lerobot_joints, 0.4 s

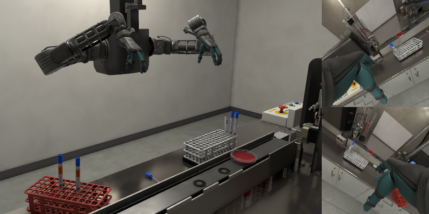R joints 71 65 -44 127 70 -97 51, 473 -265 1211, 0 0 -100, 100 0 0, 96, tips 15 -12 123, 24 105 124, 6 106 125, -10 40 66. L joints 86 48 -62 115 64 -97 59, 531 169 1211, 0 0 -100, -100 0 0, 96, tips 15 12 123, 21 -106 124, 4 -106 125, -13 -107 122. Torso joints 390. Base. Camera 1489 -1017 1398, -72 64 -28, 67 75 1
{"right_j1.pos": 71.3, "right_j2.pos": 65.3, "right_j3.pos": -43.5, "right_j4.pos": 126.8, "right_j5.pos": 69.8, "right_j6.pos": -96.9, "right_j7.pos": 51.3, "right_grip.pos": 100, "right_thumb_x.pos": 15.0, "right_thumb_y.pos": -12.3, "right_thumb_z.pos": 123.0, "right_index_x.pos": 23.7, "right_index_y.pos": 105.4, "right_index_z.pos": 124.3, "right_middle_x.pos": 6.1, "right_middle_y.pos": 106.3, "right_middle_z.pos": 125.3, "right_ring_x.pos": -10.2, "right_ring_y.pos": 40.1, "right_ring_z.pos": 66.5, "left_j1.pos": 85.7, "left_j2.pos": 47.7, "left_j3.pos": -61.9, "left_j4.pos": 114.9, "left_j5.pos": 64.1, "left_j6.pos": -96.7, "left_j7.pos": 58.8, "left_grip.pos": 100, "left_thumb_x.pos": 15.1, "left_thumb_y.pos": 12.0, "left_thumb_z.pos": 123.1, "left_index_x.pos": 21.1, "left_index_y.pos": -105.7, "left_index_z.pos": 124.2, "left_middle_x.pos": 4.0, "left_middle_y.pos": -106.2, "left_middle_z.pos": 125.3, "left_ring_x.pos": -12.5, "left_ring_y.pos": -106.9, "left_ring_z.pos": 121.5, "t1.pos": 390.2, "forward.pos": 0.0, "left.pos": 0.0, "turn_left.pos": 0.0}

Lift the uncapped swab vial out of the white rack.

{"right_j1.pos": 71.2, "right_j2.pos": 65.3, "right_j3.pos": -43.5, "right_j4.pos": 127.0, "right_j5.pos": 69.9, "right_j6.pos": -96.9, "right_j7.pos": 51.5, "right_grip.pos": 100, "right_thumb_x.pos": 14.9, "right_thumb_y.pos": -12.0, "right_thumb_z.pos": 123.1, "right_index_x.pos": 23.8, "right_index_y.pos": 105.4, "right_index_z.pos": 124.3, "right_middle_x.pos": 5.4, "right_middle_y.pos": 106.3, "right_middle_z.pos": 125.3, "right_ring_x.pos": -10.2, "right_ring_y.pos": 39.6, "right_ring_z.pos": 67.1, "left_j1.pos": 85.7, "left_j2.pos": 47.9, "left_j3.pos": -61.9, "left_j4.pos": 115.1, "left_j5.pos": 64.2, "left_j6.pos": -96.8, "left_j7.pos": 58.8, "left_grip.pos": 100, "left_thumb_x.pos": 15.1, "left_thumb_y.pos": 12.0, "left_thumb_z.pos": 123.1, "left_index_x.pos": 21.1, "left_index_y.pos": -105.7, "left_index_z.pos": 124.2, "left_middle_x.pos": 4.0, "left_middle_y.pos": -106.2, "left_middle_z.pos": 125.3, "left_ring_x.pos": -12.5, "left_ring_y.pos": -106.9, "left_ring_z.pos": 121.5, "t1.pos": 390.2, "forward.pos": 111.3, "left.pos": -2.8, "turn_left.pos": 0.0}
